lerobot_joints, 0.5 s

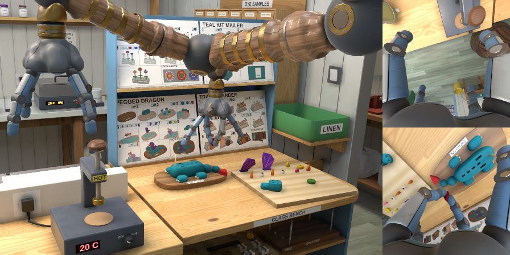R joints 51 89 -114 96 86 -67 73, 686 -324 1020, 0 -1 -100, 90 -44 0, 6, tips 0 -13 179, 136 0 165, 0 13 180, -136 0 165. L joints -24 75 70 98 -77 -111 20, 676 449 1257, 0 0 -100, 0 -100 0, 195, tips 0 110 179, 110 0 179, 0 -110 179, -110 0 179. Torso joints 520. Base. Camera -66 1056 1490, 51 -82 -26, -84 -54 4
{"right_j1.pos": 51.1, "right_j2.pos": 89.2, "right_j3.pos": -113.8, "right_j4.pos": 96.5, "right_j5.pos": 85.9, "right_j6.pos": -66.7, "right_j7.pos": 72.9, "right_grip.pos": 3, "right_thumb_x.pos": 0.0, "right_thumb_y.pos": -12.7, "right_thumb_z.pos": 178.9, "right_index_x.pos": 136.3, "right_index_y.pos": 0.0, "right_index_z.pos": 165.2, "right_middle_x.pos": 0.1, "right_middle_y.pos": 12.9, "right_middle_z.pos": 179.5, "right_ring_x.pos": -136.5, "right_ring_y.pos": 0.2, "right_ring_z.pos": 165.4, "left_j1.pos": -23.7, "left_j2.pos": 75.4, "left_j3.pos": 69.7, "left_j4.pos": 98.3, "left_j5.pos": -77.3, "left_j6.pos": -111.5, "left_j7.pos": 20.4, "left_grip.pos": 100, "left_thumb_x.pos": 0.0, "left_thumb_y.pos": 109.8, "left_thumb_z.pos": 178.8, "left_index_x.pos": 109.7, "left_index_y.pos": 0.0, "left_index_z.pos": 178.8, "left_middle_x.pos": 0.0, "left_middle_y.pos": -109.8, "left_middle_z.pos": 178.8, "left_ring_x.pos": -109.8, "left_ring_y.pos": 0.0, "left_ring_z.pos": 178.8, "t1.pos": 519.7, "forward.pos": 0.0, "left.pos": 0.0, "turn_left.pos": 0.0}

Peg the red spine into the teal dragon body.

{"right_j1.pos": 38.3, "right_j2.pos": 85.0, "right_j3.pos": -112.0, "right_j4.pos": 83.7, "right_j5.pos": 86.3, "right_j6.pos": -67.3, "right_j7.pos": 74.2, "right_grip.pos": 0, "right_thumb_x.pos": 0.0, "right_thumb_y.pos": -10.6, "right_thumb_z.pos": 177.8, "right_index_x.pos": 136.2, "right_index_y.pos": 0.0, "right_index_z.pos": 165.3, "right_middle_x.pos": 0.2, "right_middle_y.pos": 9.4, "right_middle_z.pos": 177.3, "right_ring_x.pos": -136.4, "right_ring_y.pos": 0.2, "right_ring_z.pos": 165.5, "left_j1.pos": -23.8, "left_j2.pos": 75.4, "left_j3.pos": 69.7, "left_j4.pos": 98.4, "left_j5.pos": -77.4, "left_j6.pos": -111.5, "left_j7.pos": 20.4, "left_grip.pos": 100, "left_thumb_x.pos": 0.0, "left_thumb_y.pos": 109.8, "left_thumb_z.pos": 178.8, "left_index_x.pos": 109.7, "left_index_y.pos": 0.0, "left_index_z.pos": 178.8, "left_middle_x.pos": 0.0, "left_middle_y.pos": -109.8, "left_middle_z.pos": 178.8, "left_ring_x.pos": -109.8, "left_ring_y.pos": 0.0, "left_ring_z.pos": 178.8, "t1.pos": 520.2, "forward.pos": 0.0, "left.pos": 0.1, "turn_left.pos": 0.0}
